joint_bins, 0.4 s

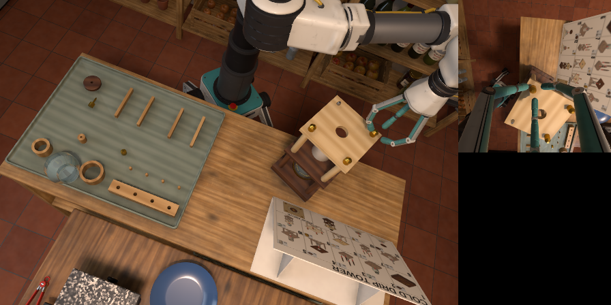R joints 98 23 -89 86 96 -96 140, 633 -63 341, -1 -2 -100, 23 -97 2, 32, tips 0 -22 200, 19 11 199, -19 12 200. Torso joints 448. Base. Camera 709 -683 1037, -27 31 -91, 50 85 15

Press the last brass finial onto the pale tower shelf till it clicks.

129 128 129 127 129 126 128 48 128 128 128 128 128 128 128 128 128 128 128 128 128
